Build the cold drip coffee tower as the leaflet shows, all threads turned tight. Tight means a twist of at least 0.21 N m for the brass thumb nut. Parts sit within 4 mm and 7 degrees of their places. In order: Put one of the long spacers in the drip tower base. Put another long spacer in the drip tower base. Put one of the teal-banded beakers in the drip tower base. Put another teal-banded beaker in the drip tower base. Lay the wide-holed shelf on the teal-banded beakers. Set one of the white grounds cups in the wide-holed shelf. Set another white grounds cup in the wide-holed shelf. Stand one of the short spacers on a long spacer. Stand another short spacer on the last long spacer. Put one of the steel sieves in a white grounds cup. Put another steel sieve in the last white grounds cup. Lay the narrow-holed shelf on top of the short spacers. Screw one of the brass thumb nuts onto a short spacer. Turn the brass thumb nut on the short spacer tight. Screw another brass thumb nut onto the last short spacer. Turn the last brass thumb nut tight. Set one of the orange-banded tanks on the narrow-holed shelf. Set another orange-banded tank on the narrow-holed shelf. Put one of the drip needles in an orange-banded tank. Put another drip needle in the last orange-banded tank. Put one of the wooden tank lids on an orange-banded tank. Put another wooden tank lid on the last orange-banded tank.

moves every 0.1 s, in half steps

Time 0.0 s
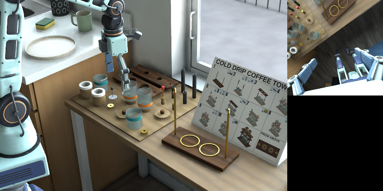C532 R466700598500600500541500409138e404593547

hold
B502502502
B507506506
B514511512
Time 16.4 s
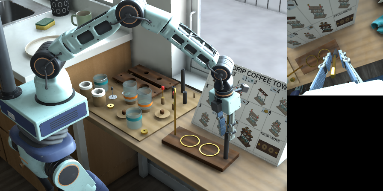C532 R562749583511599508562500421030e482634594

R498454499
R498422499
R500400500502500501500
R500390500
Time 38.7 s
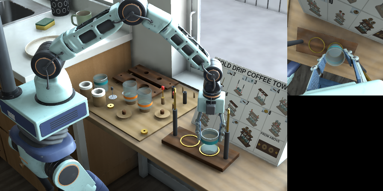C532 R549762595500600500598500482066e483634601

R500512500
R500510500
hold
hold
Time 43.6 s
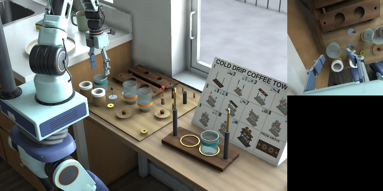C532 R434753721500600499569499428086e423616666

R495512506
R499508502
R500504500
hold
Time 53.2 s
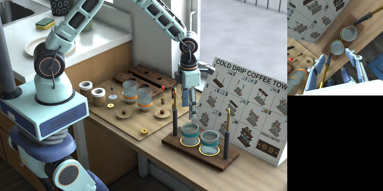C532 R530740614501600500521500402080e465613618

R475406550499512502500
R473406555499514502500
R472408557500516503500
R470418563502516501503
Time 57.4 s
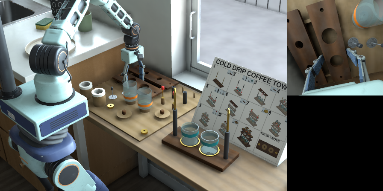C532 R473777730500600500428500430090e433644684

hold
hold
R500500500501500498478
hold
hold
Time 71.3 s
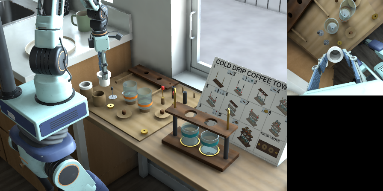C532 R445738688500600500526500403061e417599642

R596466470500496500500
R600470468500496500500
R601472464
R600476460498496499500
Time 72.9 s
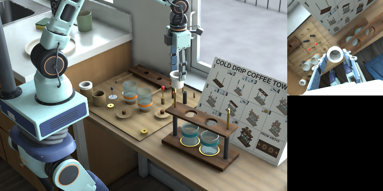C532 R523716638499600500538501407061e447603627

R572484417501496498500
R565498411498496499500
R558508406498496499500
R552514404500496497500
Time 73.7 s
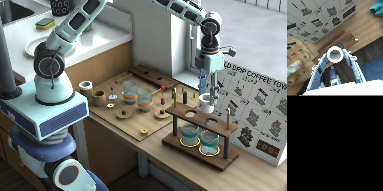C532 R547721599499600500543501410061e467615614

R520526462
R511520483498498499500
R502512494
R501508498
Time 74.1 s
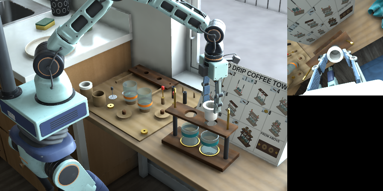C532 R549725595500600500544500410061e471619612

R500504500
hold
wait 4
R500502500
R500506500
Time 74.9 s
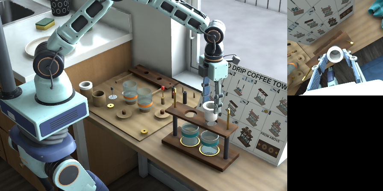C532 R549726595500600500544500410061e471619612

R499510502
R499510502
R500510500
R500510500
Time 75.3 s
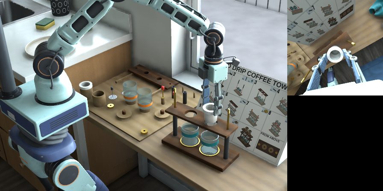C532 R549728595500600500544500410061e472620612

hold
hold
hold
R500514500
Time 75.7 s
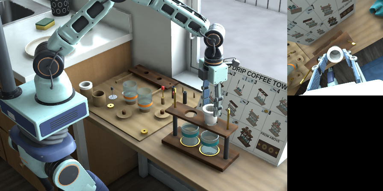C532 R549729595500600500544500410061e472620612

R500530500
R500544500
R500546500
R500538500
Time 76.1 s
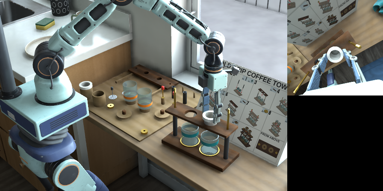C532 R549737595499600500544500410061e475623612

R500524500501500498500
R500512500
R500506500
R500504500
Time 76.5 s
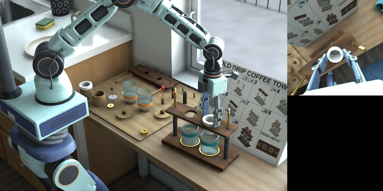C532 R549741595500600500544500410061e476625612

hold
hold
R500500500500500500500
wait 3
R500500500500500500513
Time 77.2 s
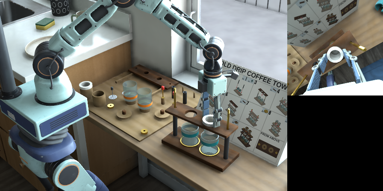C532 R549741595500600500544500410061e476624612

hold
hold
hold
hold
hold
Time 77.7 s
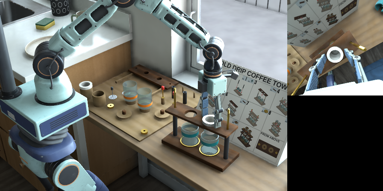C532 R549741595500600500544500410074e476624612

R500480500502500501500
R499458502
R489434514
R476422530
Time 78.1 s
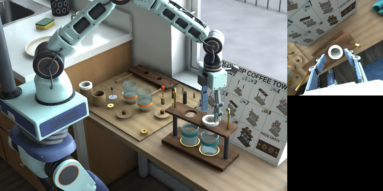C532 R548732596500600501544500410074e473620612

R460428550499498502500
R447442565499496502500
R440456575
R437464578500496500500
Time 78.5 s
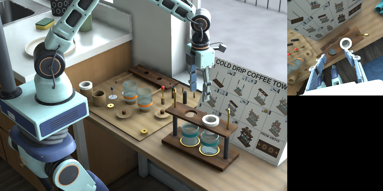C532 R538719610500600500545500411074e459609617

R434474578
R433484580500496503503
R429494579500496503500
R429500579500496503500
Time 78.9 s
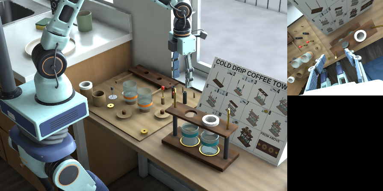C532 R523715627501600500548499412077e446601621

R427502577502496501500
R425506576502496501500
R424516572500496503500
R425526570500496503500
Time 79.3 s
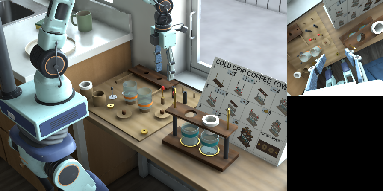C532 R506717644500600500550500414077e436598624

R425530570
R423530566500496500500
R422532565
R423532564502496501500
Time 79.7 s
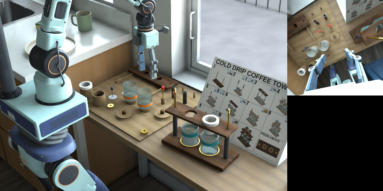C532 R489724659500600500553499415077e431597627

R421530562502496501500
R420530561502496501500
R418532563502496501500
R418532563
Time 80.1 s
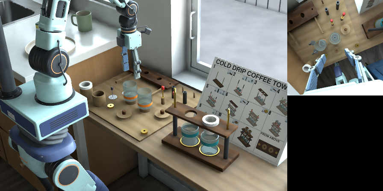C532 R472731673500600500555500417077e427597632

R417530561500496500500
R417532559
R418532557502496501500
R416530556502496501503
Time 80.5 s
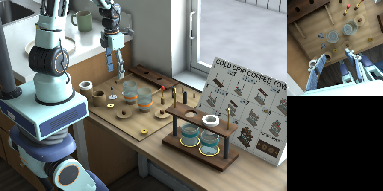C532 R454738686500600500557499418077e423599640

R413530553502496501500
R412530552502496501500
R414532552502496501500
R414532552
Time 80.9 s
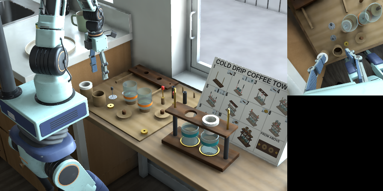C532 R434745698500600500560500420080e418603650

R420534548502496501500
R429536540
R450532529
R471526517
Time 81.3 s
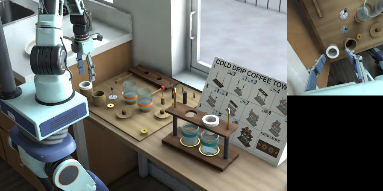C532 R419752707500600500561500421080e411609659

R487518510
R495514503500498500500
R497508500
R500504500
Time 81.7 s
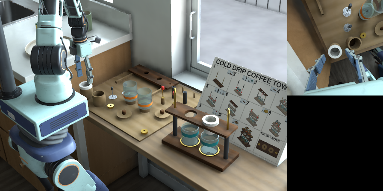C532 R417756708500600500561500421080e410611662

hold
hold
R500500500
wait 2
R500516500
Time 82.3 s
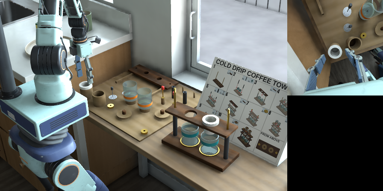C532 R417756708500600500561500421080e411611662

R500532500
R499536502
R500528500502500501500
R500516500
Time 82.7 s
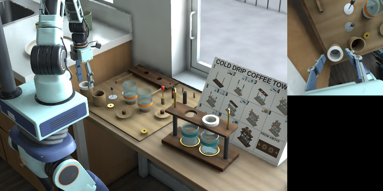C532 R417762708500600500562500421080e411615667

R500510500
hold
hold
R498500499500500500470
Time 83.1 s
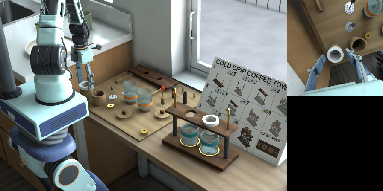C532 R417764708500600501562501421080e412616668

hold
R500500500
hold
hold
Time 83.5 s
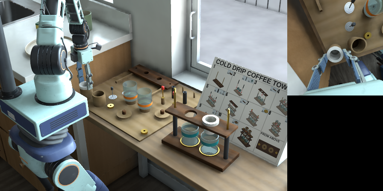C532 R417764708500600500562501421061e412616668

hold
hold
hold
R500480500
R500460500
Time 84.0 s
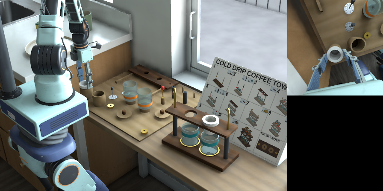C532 R417761708500600501562501421061e412615667

R500444500
R501440498
R504438498
R511440496
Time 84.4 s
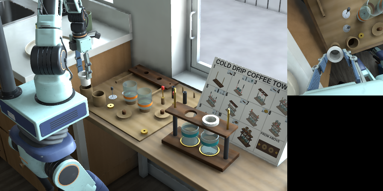C532 R418748708500600501562501421061e411607658

R534446489498502499500
R559450481500504500500
R578458473499506502500
R588464471499506502500
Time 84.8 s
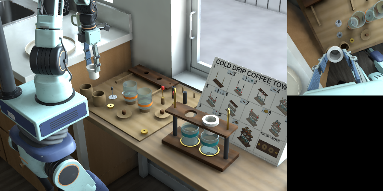C532 R431738703499600500559501419061e415602648

R595466469500506500500
R596466467498506499500
R594468463498506499500
R594468460500506497500
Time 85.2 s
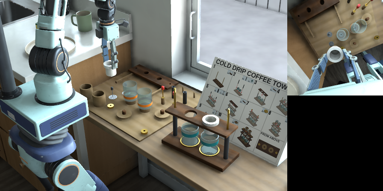C532 R452730695499600500555501417061e421599641

R593466455501506498500
R592466451500506500500
R588468448498506499500
R585466446498506499500
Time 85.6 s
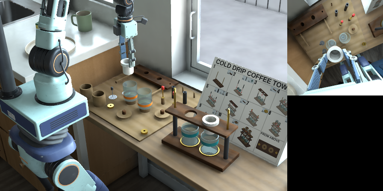C532 R472723684499600501551501414061e425598635

R583466441498506499500
R583466439498506499500
R579466438498506499500
R574466431500506500500
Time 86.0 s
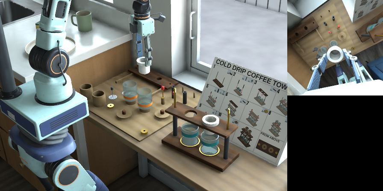C532 R490715670499600500548500412061e429597630

R570466426500506500500
R567466423498506499500
R566466425498506499500
R566466422500506497500
